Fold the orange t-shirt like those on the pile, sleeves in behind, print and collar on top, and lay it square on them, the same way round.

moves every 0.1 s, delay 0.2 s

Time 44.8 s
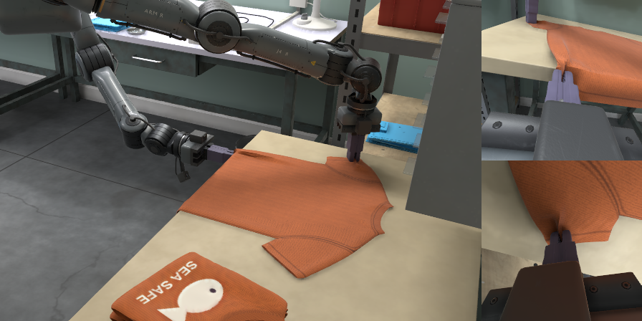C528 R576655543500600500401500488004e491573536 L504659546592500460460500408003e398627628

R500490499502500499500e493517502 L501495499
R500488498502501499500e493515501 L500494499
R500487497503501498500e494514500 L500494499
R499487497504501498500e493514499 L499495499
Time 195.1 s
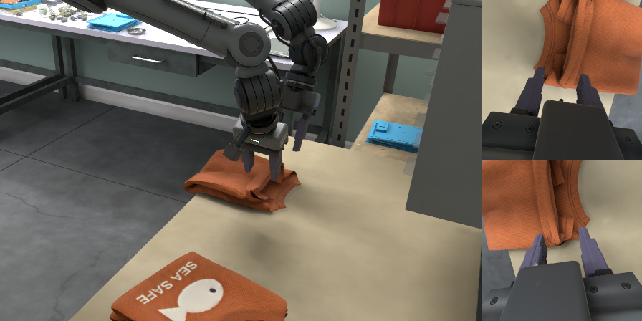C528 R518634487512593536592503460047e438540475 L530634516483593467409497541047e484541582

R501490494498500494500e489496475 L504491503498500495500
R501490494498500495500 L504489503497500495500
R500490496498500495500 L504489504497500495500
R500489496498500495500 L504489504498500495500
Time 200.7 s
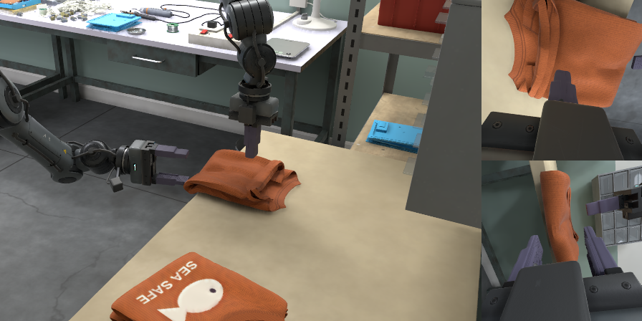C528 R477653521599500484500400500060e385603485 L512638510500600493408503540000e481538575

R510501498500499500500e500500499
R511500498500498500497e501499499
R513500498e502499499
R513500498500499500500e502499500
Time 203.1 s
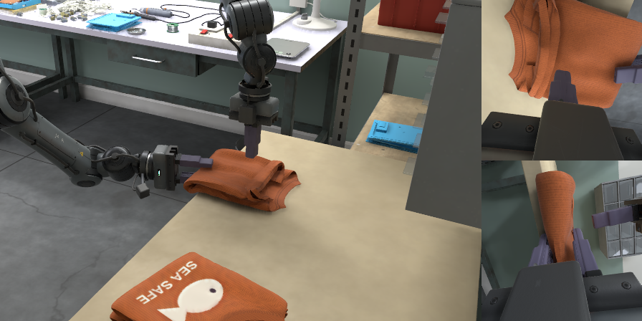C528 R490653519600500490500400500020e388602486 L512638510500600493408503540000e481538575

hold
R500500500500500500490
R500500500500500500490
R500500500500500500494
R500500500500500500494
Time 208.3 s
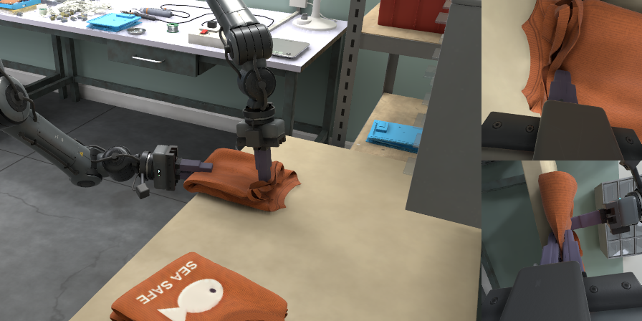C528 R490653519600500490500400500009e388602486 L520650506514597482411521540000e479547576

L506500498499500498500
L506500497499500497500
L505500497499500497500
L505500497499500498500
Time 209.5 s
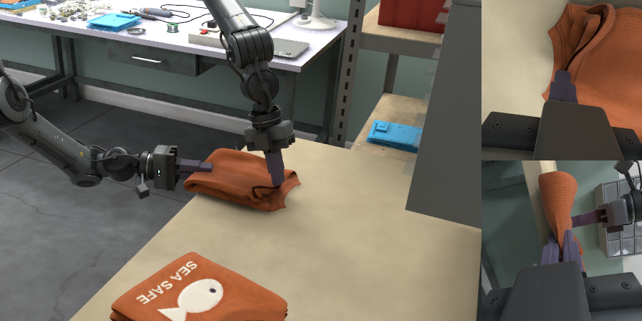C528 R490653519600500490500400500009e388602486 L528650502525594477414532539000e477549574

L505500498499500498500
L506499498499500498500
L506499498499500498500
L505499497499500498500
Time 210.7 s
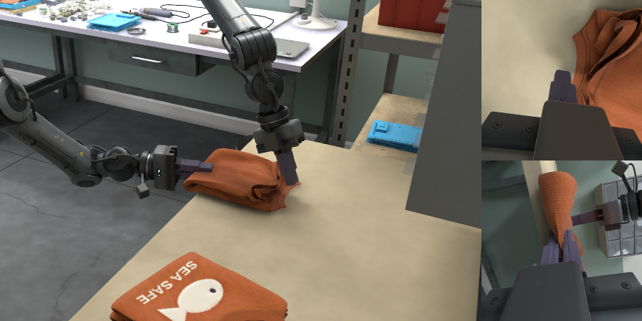C528 R490653519600500490500400500009e388602486 L535648499534590473417542537000e476549574

L501495499499500499500
L500495499
L500494500500500499500
L501494500500500498500
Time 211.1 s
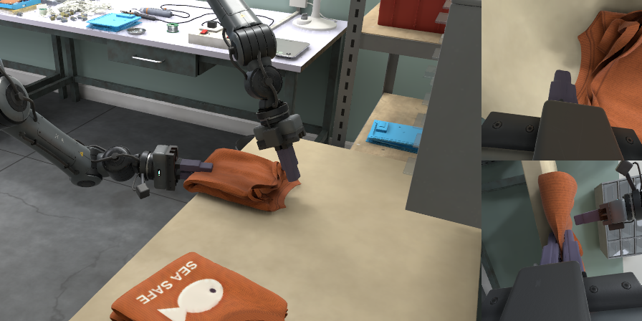C528 R490653519600500490500400500009e388602486 L535645499536589472418544537000e478548576

L501494500
L500495500499500499500
hold
hold
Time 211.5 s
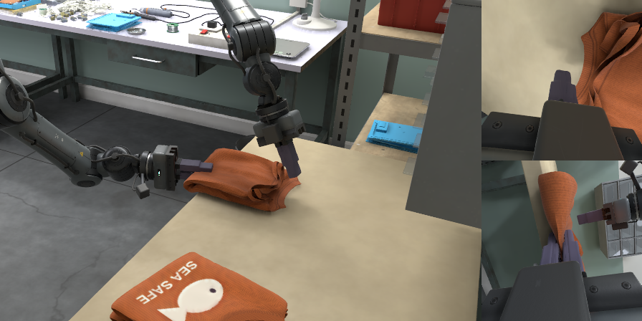C528 R490653519600500490500400500009e388602486 L536642499538588472419546536000e480546577

hold
L494497498500500502500e501495500
L488494496499501504500e503490502
L486493496498502505500
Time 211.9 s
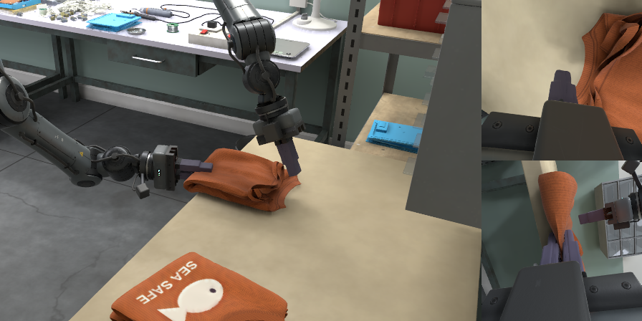C528 R490653519600500490500400500009e388602486 L535642498538588471419547536000e481544578

L485494496498502506500
L484495496499502506500
L483495496499501506500
L483496496499501506500
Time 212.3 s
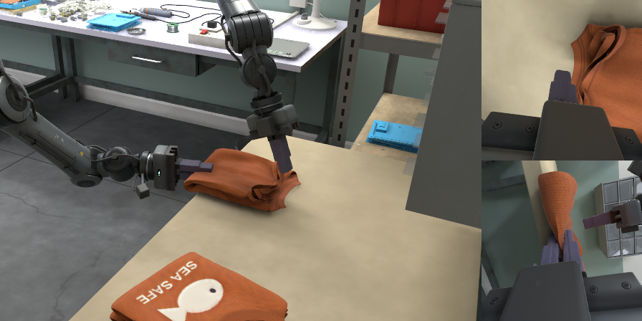C528 R490653519600500490500400500009e388602486 L530639497531590468417542537000e483542580

L482498496499501506500
L481500496499501506500
L480502496500501506500
L479504496500501507500
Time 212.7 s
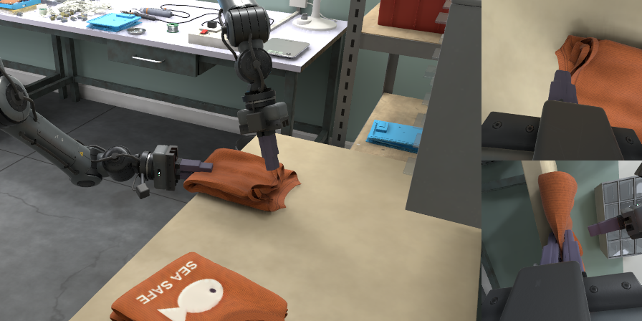C528 R490653519600500490500400500009e388602486 L522637495522592467414535538000e484540581

L477505496500501507500
L479505497500501506500
L482506498501501505500
L487508499501500504500
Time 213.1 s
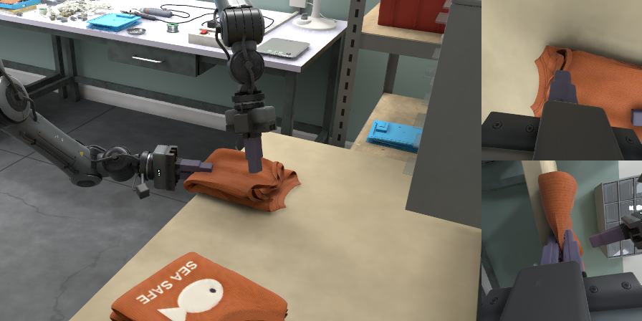C528 R490653519600500490500400500009e388602486 L513639493513593466412526539000e483542581

L492510500
L495513501500500501500
L496515502501500501500
L497514501501500501500
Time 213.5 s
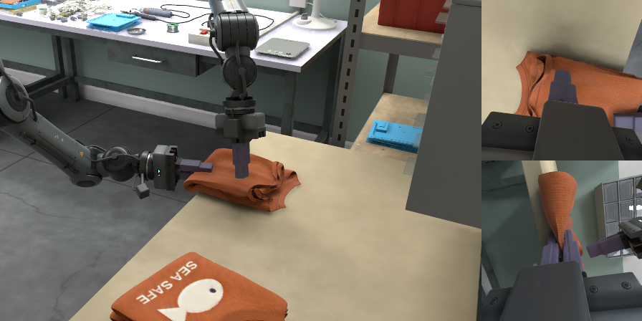C528 R490653519600500490500400500009e388602486 L506642493507594467410521539000e482544580

L498512501
L500508500
L503503499499500499500
L507500497499500498500
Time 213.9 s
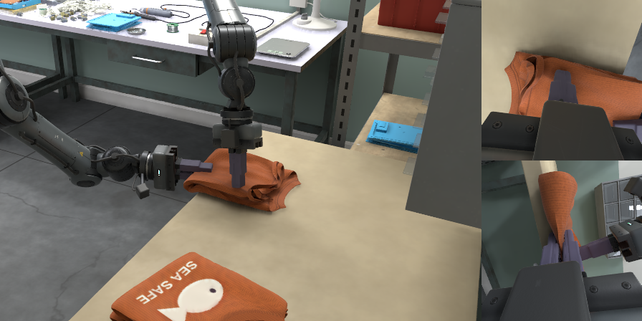C528 R490653519600500490500400500009e388602486 L505648493506594468410519539000e480548579

L510501496499500497500
L511501495498500496500
L511500495498500496500
L511500496498500497500
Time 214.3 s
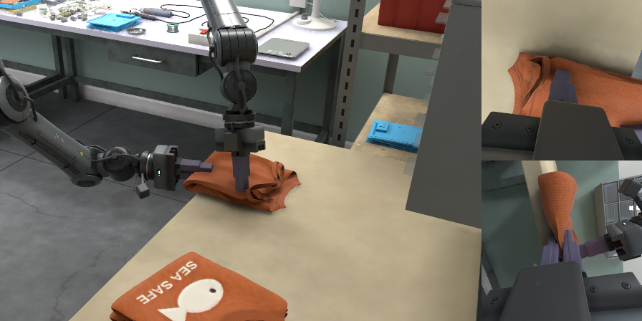C528 R490653519600500490500400500009e388602486 L508650492509594466411523539000e479549578

L510501496499500497500
L510501496499500496500
L510501496498500496500
L511501497498500496500
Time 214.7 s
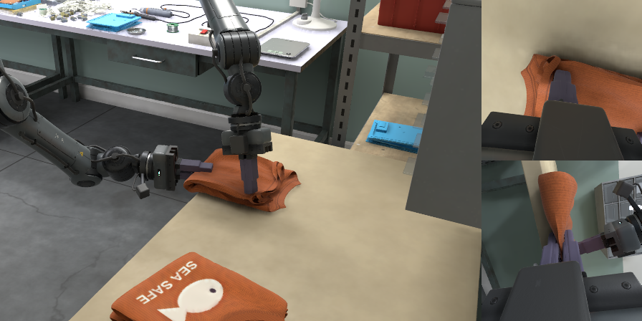C528 R490653519600500490500400500009e388602486 L513650491513592464412528539000e478550576

L510500497498500496500
L510500496498500496500
L510500496499500496500
L510500496499500496500
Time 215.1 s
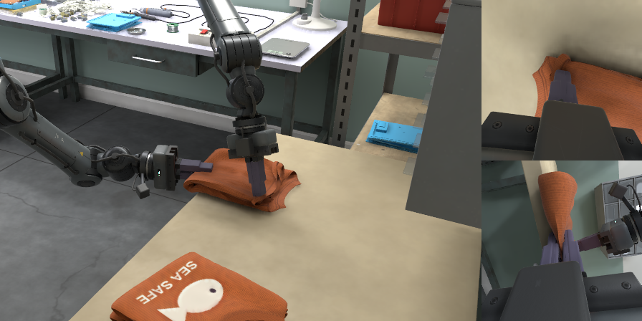C528 R490653519600500490500400500009e388602486 L517650489519590462414534538000e477551576

L510499496498500496500
L510499496498500496500
L510500497498500497500
L508500497499500497500
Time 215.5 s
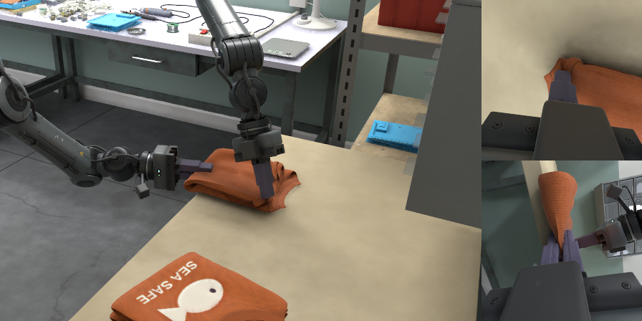C528 R490653519600500490500400500009e388602486 L521650487524588459416540537000e476552574

L507499498499500497500
L505498498499500498500
L505497499499500498500
L504494498499500498500e503494501
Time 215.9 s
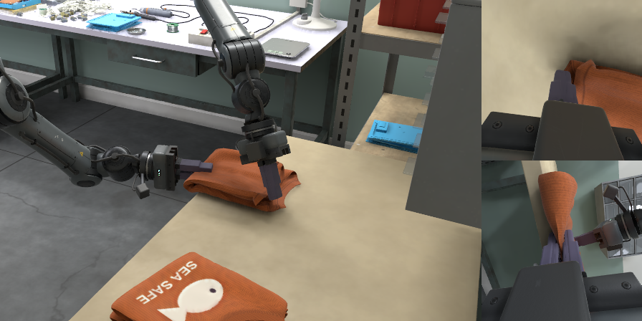C528 R490653519600500490500400500009e388602486 L525650486528586458418545536000e475553573

L504492499499500498500e506491503
L503490499499500498500
L503489500499500498500
L502488500
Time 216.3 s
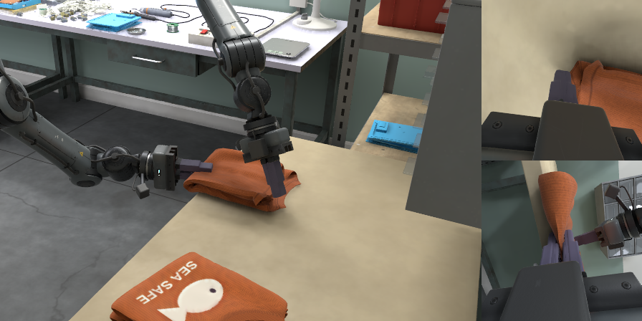C528 R490653519600500490500400500009e388602486 L527647485531585456420548536000e476551574

L502489499500500499500
L501494500
L500498500
hold
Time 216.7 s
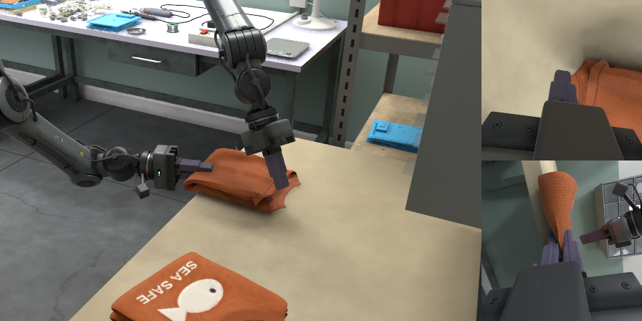C528 R490653519600500490500400500009e388602485 L528642485533583456421550535000e479548576

hold
L499497507501499501500
L498493515502499502500
L498492519503499503500
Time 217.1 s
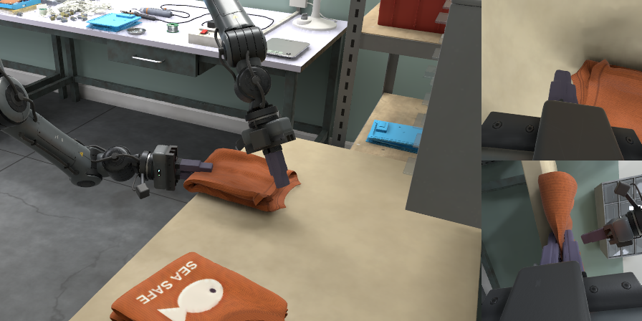C528 R490653519600500490500400500009e388602485 L528642485533583456421550535000e479547576

L497494519503499503500
L496494518503499504500
L496496519504499504500
L496497519504499504500
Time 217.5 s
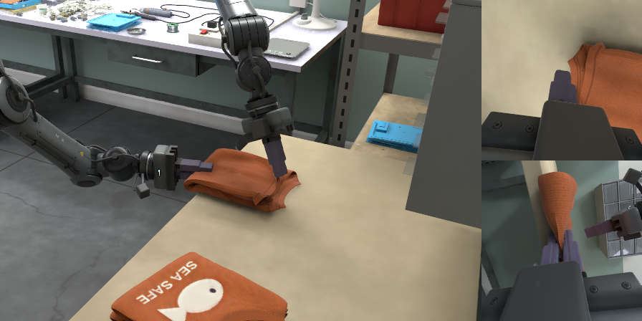C528 R490653519600500490500400500009e388602485 L527639492531586459418546536000e484543583

L496499520505499504500
L495500522505499505500
L494501524505499506500
L494503526506499507500e504492509
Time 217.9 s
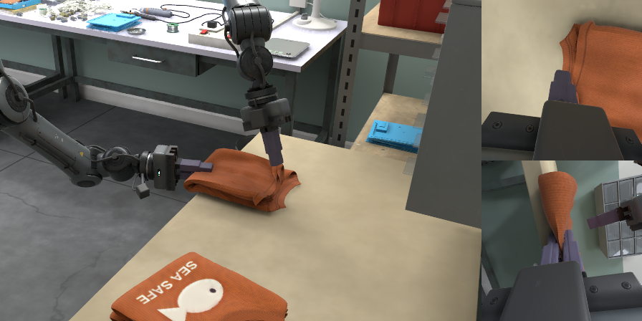C528 R490653519600500490500400500009e388602485 L525637501526590466415538537000e487540588

L494504527507500507500
L494505525506500507500
L493507522505499507500
L493508515504500505500
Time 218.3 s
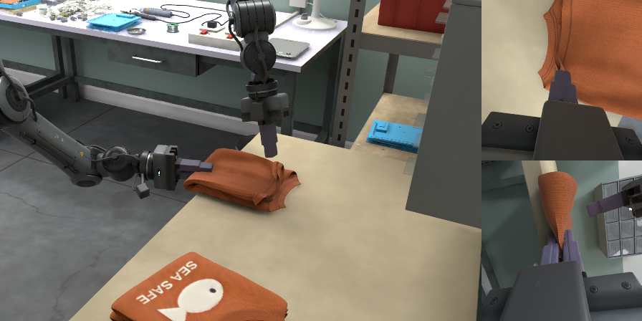C528 R490653519600500490500400500009e388602486 L523638512517595474412527539000e489537592

L495509509503500503500
L495513505502500503500
L495516504
L497516503501500501500
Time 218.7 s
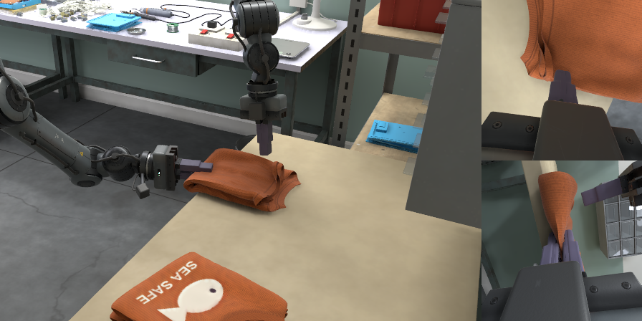C528 R490653519600500490500400500009e388602486 L520642520510597480410517540000e490538594

L498514502500500501500
L500509500
L502504499
L505502497500500498500
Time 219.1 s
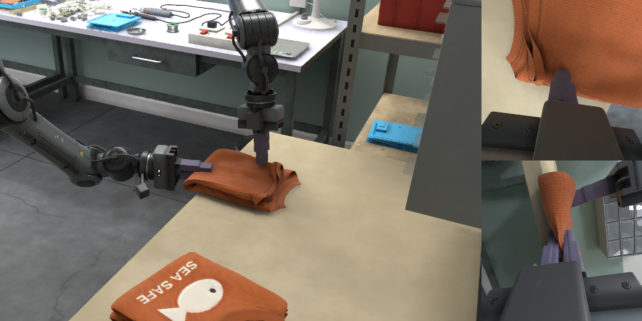C528 R490653519600500490500400500009e388602486 L518648521507598481409514540000e488542593

L508501496499500497500
L509501496498500497500
L510501497498500497500
L510501496499500496500
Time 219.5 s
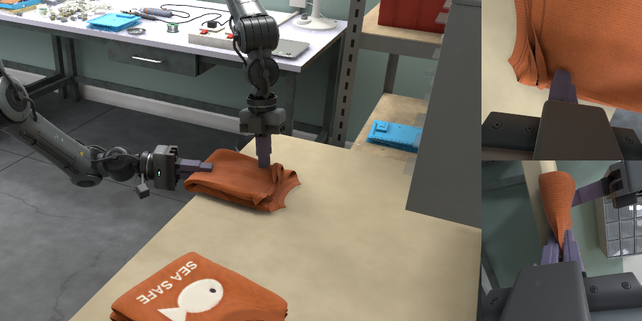C528 R490653519600500490500400500009e388602486 L520650520509598480410517540000e488543592

L509501495499500496500
L508501495498500497500
L509500497498500497500
L509500497499500496500
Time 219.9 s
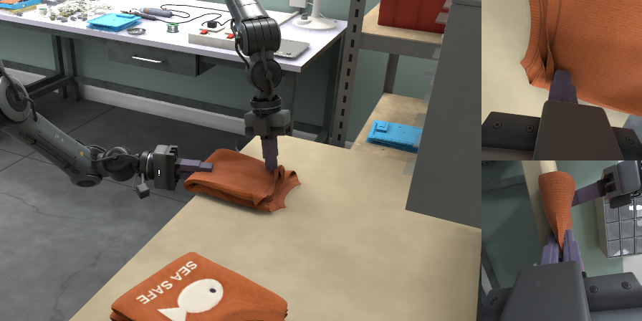C528 R490653519600500490500400500009e388602486 L525650518514597478411522540000e487544591

L509501496499500496500
L508501495498500497500
L508500496498500496500
L509500496498500496500
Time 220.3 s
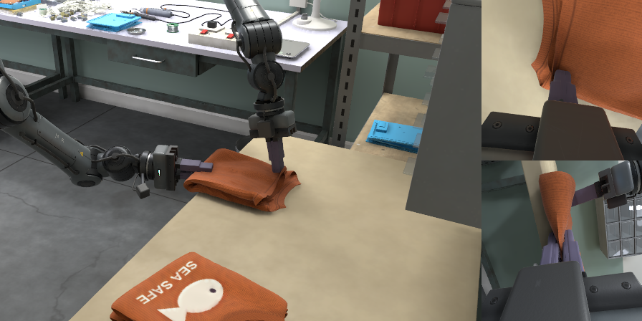C528 R490653519600500490500400500009e388602486 L529650516519595476412528539000e487545590

L509500496499500497500
L508500495499500496500
L508499495498500496500
L508499497498500497500
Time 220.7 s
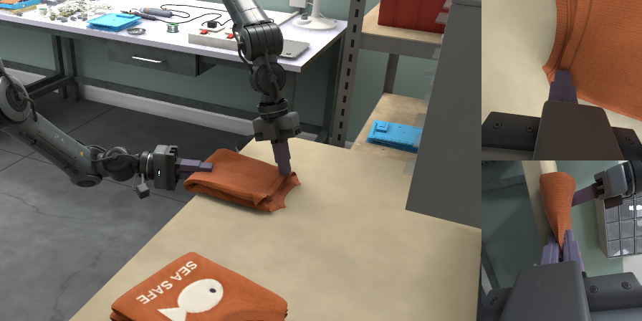C528 R490653519600500490500400500009e388602486 L532650515524593474414533538000e486546589

L508499497498500497500
L507499496499500497500
L506498496499500497500
L505496497
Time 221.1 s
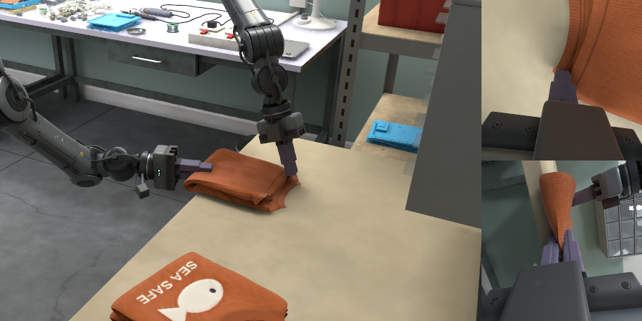C528 R490653519600500490500400500009e388602486 L536650513529591471416539537000e486547589

L505495499499500498500
L505492499e502491501
L504489499e503490500
L504488498500500499500
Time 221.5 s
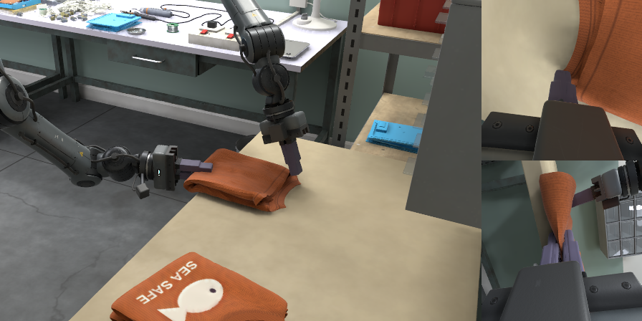C528 R490653519600500490500400500009e388602486 L538649512532590470417542537000e485547589

L503488499499500499510
L502487501498500500508
L502486503498501502511
L502485502498502503500
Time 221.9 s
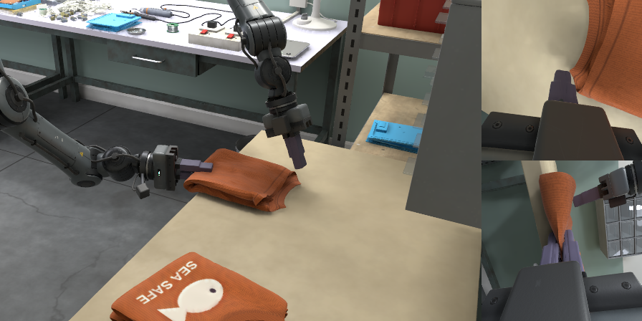C528 R490653519600500490500400500009e388602485 L540643511534589469418544536000e488542591

L502484502497502503508
L501483503497502504500
L502482504497502504509
L502481504496502504500
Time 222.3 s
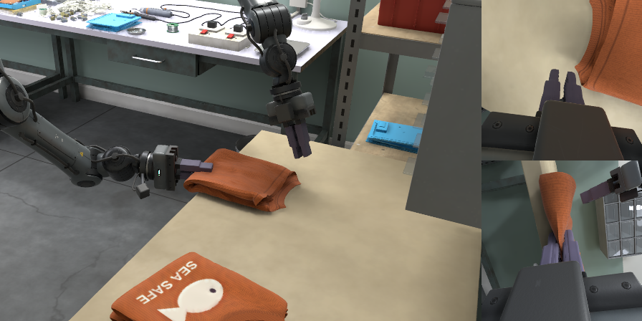C528 R490653519600500490500400500009e388602485 L541637512530589465417542537017e490539595

L502480504495502505508
L502480505496503505500
L502480506496503505509
L503479506495502505500e504487514
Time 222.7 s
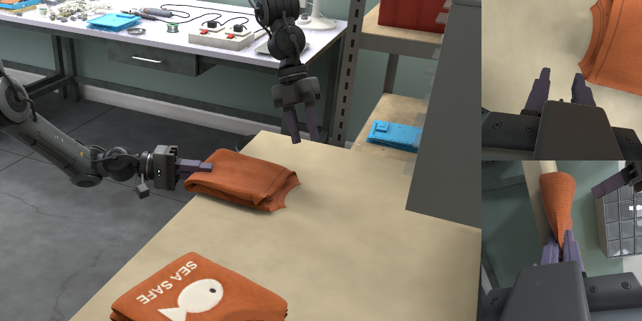C528 R490653519600500490500400500009e388602485 L542628514523588459415539537034e492534601

L502480507495502506509
L501479507495503506500
L502479509495503506509
L502480509495503507500
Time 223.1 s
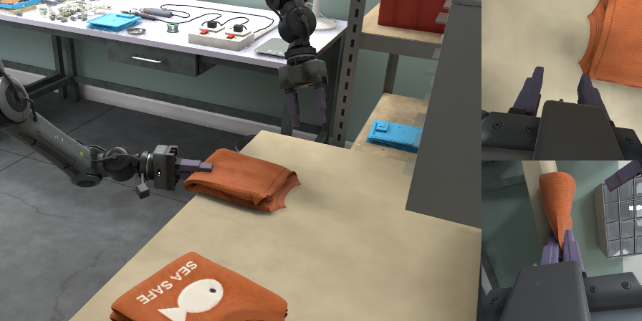C528 R490653519600500490500400500009e388602486 L543619516514587452414535537052e494529608

L501480509495502507508
L501481509496502506500
L501482509496502506508
L501482509495502507500
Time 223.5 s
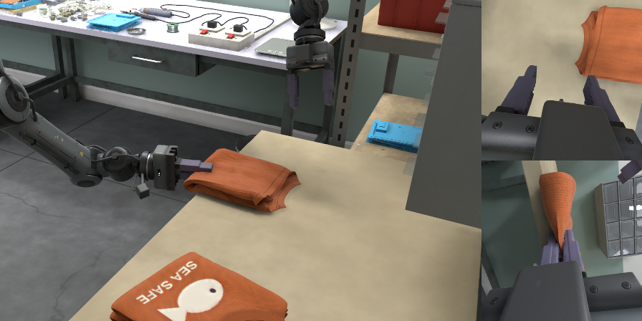C528 R490653519600500490500400500009e388602486 L543610520504584445412529538069e495527614

L501483510495502506507
L501485510496501506500
L500486509497501506506
L501487508497501505500
